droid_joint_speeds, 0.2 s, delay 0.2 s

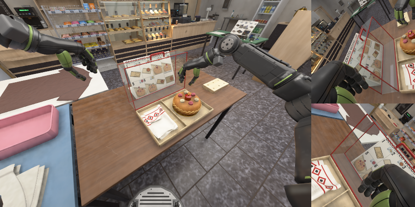R joints 93 43 -77 78 108 -67 -28, 576 -160 274, 6 8 -100, 47 88 10, 30, tips 15 24 124, 21 69 125, 4 69 125, -13 70 122, -27 72 109. L joints 96 66 -53 113 93 -82 21, 443 241 393, 15 -9 -98, -85 49 -18, 30, tips 15 -24 124, 21 -69 125, 4 -69 125, -13 -70 122, -28 -71 109. Torso joints 442. Base. Camera 105 1 575, 71 0 -70, 0 -100 0

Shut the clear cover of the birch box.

[-0.02, -0.28, -0.05, -0.21, -0.31, 0.96, 0.43, 0.69, 0.000, 0.000, 0.000, 0.000, 0.000, 0.000, 0.000, 0.000, 0.000, 0.000, 0.000, 0.000, 0.000, 0.000, 0.000, 0.01, 0.00, 0.00, 0.00, 0.00, -0.01, 0.00, 0.69, 0.000, 0.000, 0.000, 0.000, 0.000, 0.000, 0.000, 0.000, 0.000, 0.000, 0.000, 0.000, 0.000, 0.000, 0.000, -0.002, 0.000, 0.000, 0.00]
